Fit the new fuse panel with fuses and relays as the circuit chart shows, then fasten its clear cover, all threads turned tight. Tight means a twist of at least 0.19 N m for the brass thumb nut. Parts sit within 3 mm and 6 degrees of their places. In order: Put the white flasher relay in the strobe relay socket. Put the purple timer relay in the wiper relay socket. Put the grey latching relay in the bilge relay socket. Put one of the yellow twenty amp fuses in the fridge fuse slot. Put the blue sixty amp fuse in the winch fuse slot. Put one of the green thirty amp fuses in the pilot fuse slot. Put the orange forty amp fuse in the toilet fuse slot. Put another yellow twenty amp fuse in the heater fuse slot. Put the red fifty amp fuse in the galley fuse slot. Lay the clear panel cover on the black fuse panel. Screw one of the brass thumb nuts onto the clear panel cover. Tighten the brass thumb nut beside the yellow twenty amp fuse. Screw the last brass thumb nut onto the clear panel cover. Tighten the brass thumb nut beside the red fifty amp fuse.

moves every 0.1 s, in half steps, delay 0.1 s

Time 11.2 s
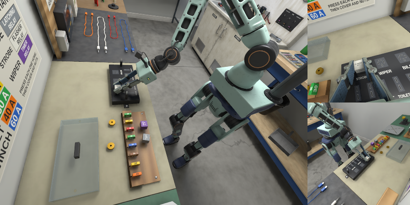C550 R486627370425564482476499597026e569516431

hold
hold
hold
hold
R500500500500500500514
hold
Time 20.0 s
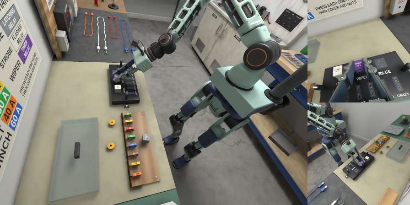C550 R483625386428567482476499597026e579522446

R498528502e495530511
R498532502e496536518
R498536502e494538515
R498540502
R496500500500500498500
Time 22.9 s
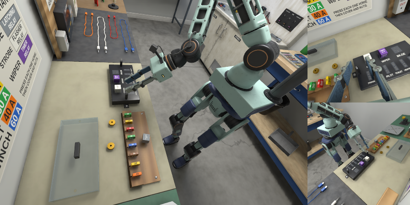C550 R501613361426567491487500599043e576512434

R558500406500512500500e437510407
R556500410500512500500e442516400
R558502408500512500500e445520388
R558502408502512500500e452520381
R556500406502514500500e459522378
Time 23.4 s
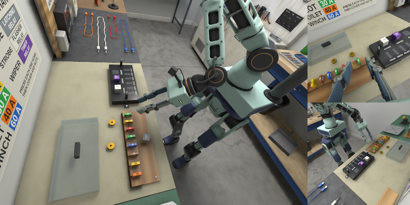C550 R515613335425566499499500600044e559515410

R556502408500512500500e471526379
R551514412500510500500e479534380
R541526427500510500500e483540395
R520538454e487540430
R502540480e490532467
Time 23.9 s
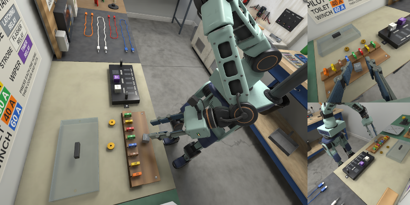C550 R528616312425566508510499600044e550523377

R497526496e496520487
hold
hold
hold
R494512499500496502500
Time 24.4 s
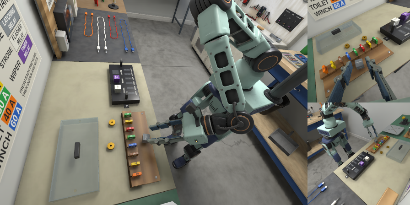C550 R527621311425566508510500600043e549528373

R486524498500494502500
R482532500500494500500
R480532501e489524507
R482528500
R486520500
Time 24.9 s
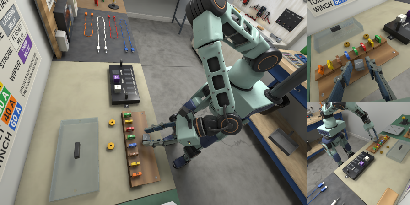C550 R523628311425566505506500600043e547531373

R494510501
hold
R500500500
R500500500500500500460
R500500500500500500460
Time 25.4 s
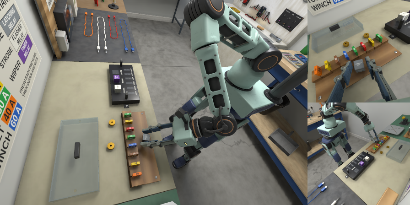C550 R522630311425566505506500600043e547533373

R500500500500500500460
R500500500500500500468
hold
hold
hold
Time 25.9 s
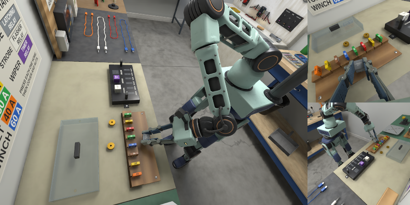C550 R522630311425566505506500600027e547533373

hold
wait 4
R502474500
R500446502e512462520
R497420510e520442537
R489412523e526434554
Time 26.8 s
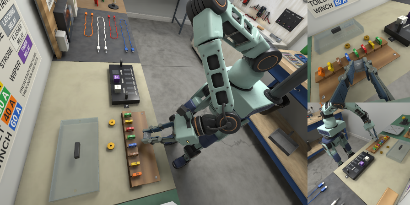C550 R522624311425566505506500600026e548529375

R473432551498496500500e526442584
R458460579498492502500e527454608
R448484596500490502500e529466619
R449496598500490500500e538476616
R450500596500492500500e542482612
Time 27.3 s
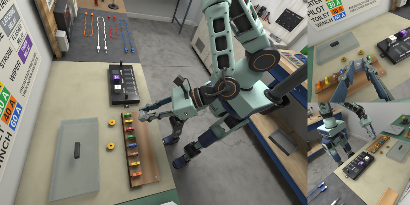C550 R514609328424565501501500600026e556515399

R449500598500492500500e549486607
R450500596500490500500e554488599
R449500598500490502500e559490592
R449500598500490502500e562494584
R450500596500490500500e561498574
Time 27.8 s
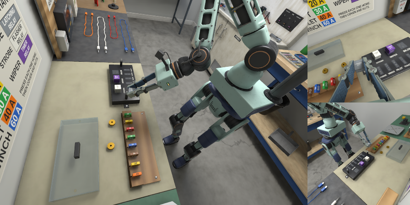C550 R501609355425566494492500600026e571511427

R450500596500492500500e559498564
R449500598500492500500e554500553
R449500598500490500500
R449500598500490502500
R452502595500490502500
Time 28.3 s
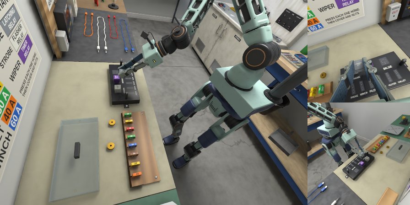C550 R488610382426566487483500598026e586510443

R455510587500492500500
R466532564
R481552536502498500500
R492554513e487568539
R500544504e494562535
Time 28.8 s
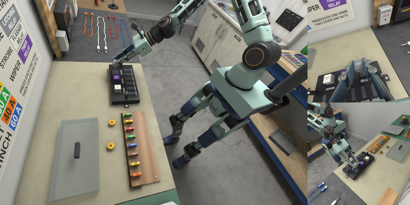C550 R479616402427566482476500597026e589516450

R502524500e498536520
hold
hold
hold
hold
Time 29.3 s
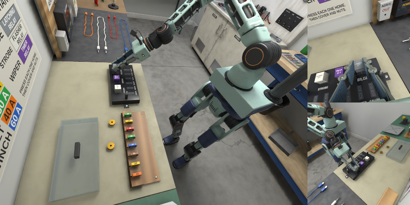C550 R479622402427566483476499597026e589525455

R500504498
R500508498
R500510500
R500510500
R500512500
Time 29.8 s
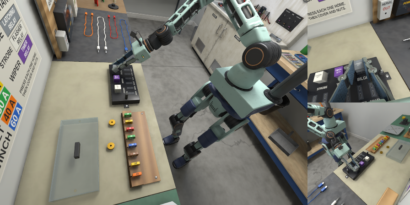C550 R479623402427566482476499597026e588526455

R500512500
R500512500
R500516500
R500518500
R500522500
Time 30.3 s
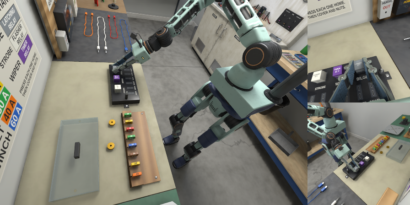C550 R479625402426565482476499597026e588529456

R500526500
R500530500e497530510
R500534500499500496500e497536512
R500534500e499530512
R500534500e493526505
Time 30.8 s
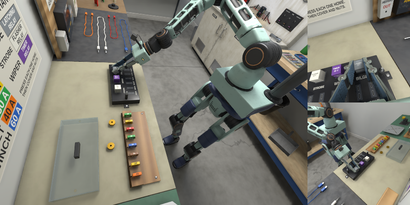C550 R479626402425564482476499597026e588534459

R500540500
R496504500500500498500
R498504500
hold
hold
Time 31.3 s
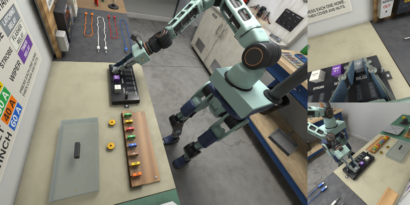C550 R479626402426564482476499597026e589534459

hold
hold
R500500500500500500500
hold
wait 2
R500500500500500500514
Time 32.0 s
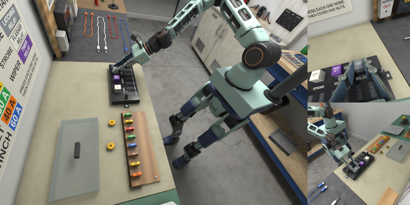C550 R479626402426564482476499597026e589534459

hold
hold
hold
R500498500
R504482500499500496500
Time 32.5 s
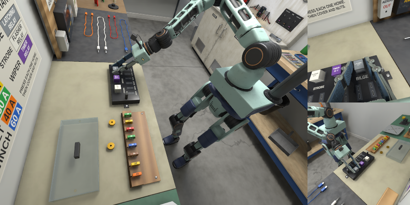C550 R479626402426564482476499597041e589534459

R510462499499500496481
R521442480
R531436460
R537460432
R540486408500500498500
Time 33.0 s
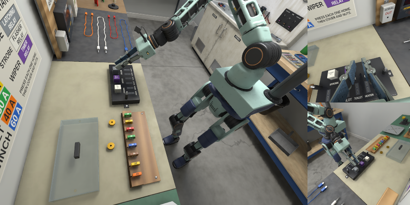C550 R484614396427565482476500597022e592521454

R541498398
R541500398500500498500e455512476
R543500397e447514469
R543500399e445508459
R543500395500500498500e440506448
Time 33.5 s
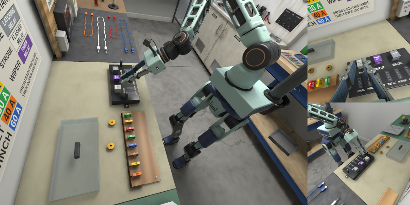C550 R494613368427567482476500597022e582521448

R543500397e437506438
R541500398e436508432
R541500400498500498500e439508426
R538508404e441512420
R534516409500500498500e444520418
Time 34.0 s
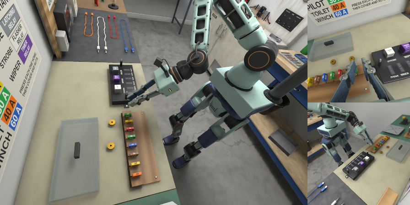C550 R505613340428567482477501597022e565523431

R518530440e455532442
R502538470
R497528494
hold
R500500500
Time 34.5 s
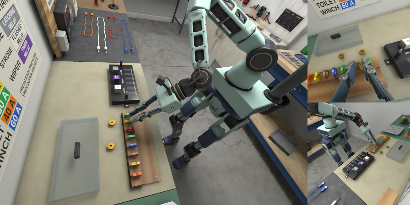C550 R508620329429568483477501597022e554530417

hold
R498502500
R496512500500500502500
R490524499500498504500
R484532496
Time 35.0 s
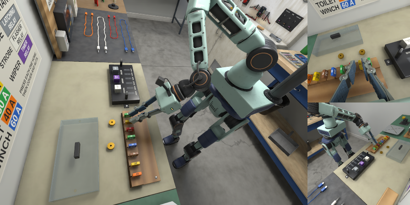C550 R507622329428567482477501597022e553530417

R482532496e487534492
R484526496e490528497
R488520499e494520497
R494510497
hold
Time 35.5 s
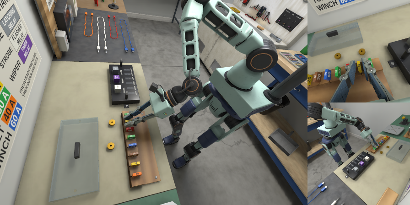C550 R503629328428567482476500597022e551537416

R500500500
R500500502500500500478
hold
R500500500
hold
hold
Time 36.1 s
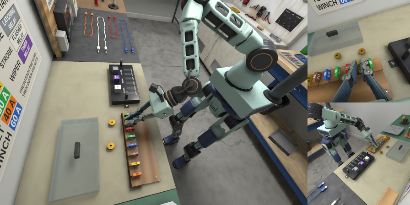C550 R503629328428567482476500597008e550538416

hold
hold
hold
R500474500
R500446502
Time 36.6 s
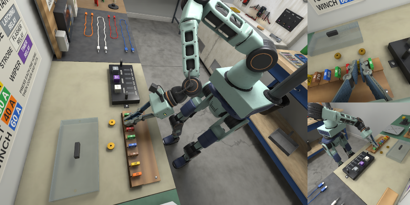C550 R503629328428567482476500597007e550538416

R500420512e534434520
R499412526e546432536
R497432560e559442560
R495464590e568460583
R493486608e573476590
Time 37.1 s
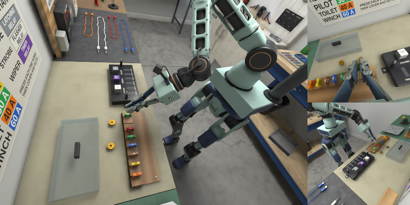C550 R503611334428567482476500597007e561522423

R494496610502502500500e572484584
R495502608
R496510600
R495534574
R497554540e501552536
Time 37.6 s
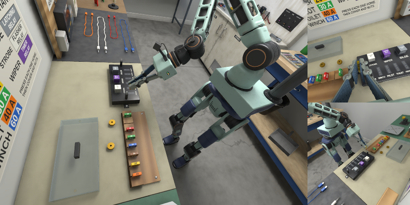C550 R502610364428567483476499597007e582517445

R498556516
R500542504
R500522500
hold
hold
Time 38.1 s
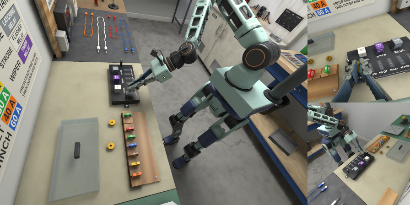C550 R502621369427567483476499597007e580528450

R500500500
hold
R498504500
R498508498
R498512498
R500512500
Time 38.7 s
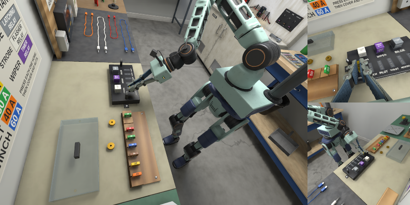C550 R502622369428567483476499597007e579529450

R500510500
R500510500
R500512500
R500514500
R500516500
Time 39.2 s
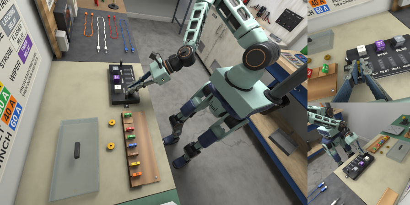C550 R502625369427567483476499597007e578532450

R500518500
R500518500
R500522500
R498526500
R498530502e493528505
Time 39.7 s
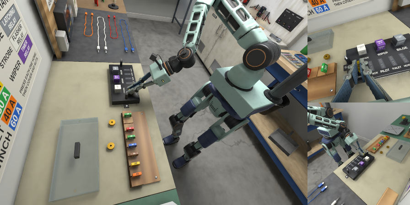C550 R502626369427566483476499597007e577534451

R498532502e493530505
R498502500500500500500e500498500
R498502500500500498500
hold
hold
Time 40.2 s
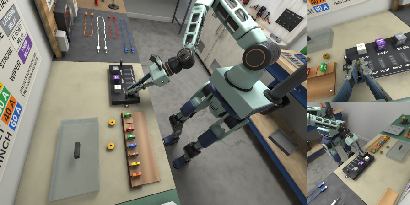C550 R502627369427566482476499597007e577535451

hold
hold
R498502500500500498514
R500502500
hold
hold
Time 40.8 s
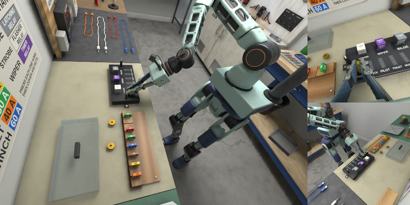C550 R502627369427566482476499597015e577535451

hold
R502484500
R508462501
R516440488
R520430466e512436471
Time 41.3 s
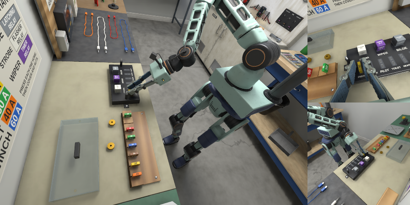C550 R503623369428567482476499597021e579530451

R522450434e477462455
R522480408e439492436
R524498392e419510419
R524502390500502500500e418516411
R524500390e426516402
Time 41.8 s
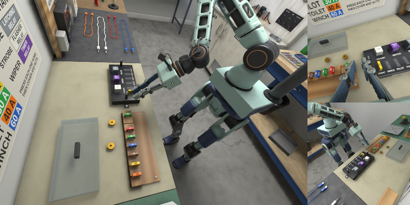C550 R508613350428567482476499597022e570522437

R522500392e436516399
R522502392e444516396
R522502392e451520393
R521510396e459526394
R518518402e468528399
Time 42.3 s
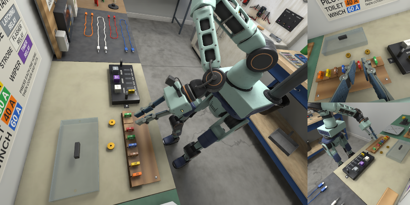C550 R513613320427567483477499597021e552527409

R508532435e476534431
R498540468
R495530491
R498514498
hold
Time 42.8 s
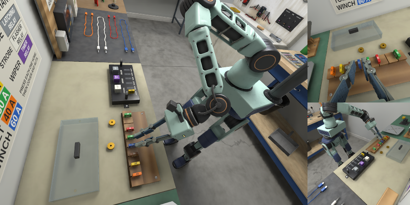C550 R514621305427566483477500597021e546535392

hold
R492508499
R484518496498498500500
R481528494
R479530493e492526497
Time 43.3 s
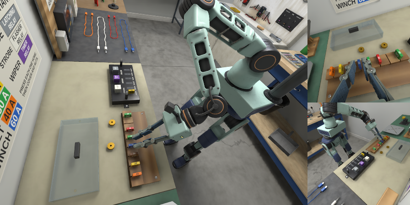C550 R513623304427566482476500597022e545536392

R485526494e492526497
R488518497
R494510499
hold
R500500500
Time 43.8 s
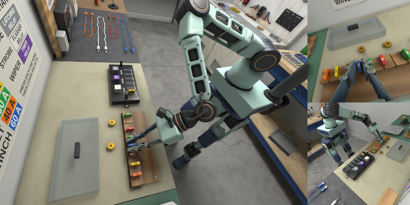C550 R509629303427566482476501597021e544541391

R502500500500500500478
hold
R500500500
hold
hold
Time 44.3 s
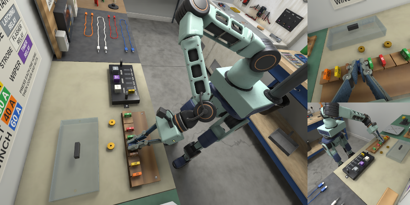C550 R509629303427566482476501597008e544541391

hold
hold
hold
R500474500
R500448502
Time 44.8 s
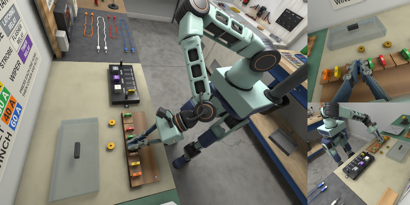C550 R509629303427566482476501597007e544541391

R499422510e519448525
R495414524e525444541
R491432555e530448568
R487460585e535460591
R483484601e538474599
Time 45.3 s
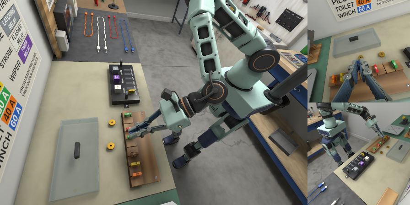C550 R508611309428566482476500597007e550527401

R483496607e544480602
R483500607502500500500e550484599
R483500607e557486594
R483500607e563486591
R485500605e570488585
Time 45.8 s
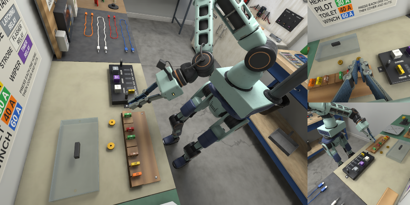C550 R505609338427566482476500597007e563522428

R483500607e577488580
R484500609e580488570
R485504607e577492562
R484510595e564502550
R488532567502502500500e531526540
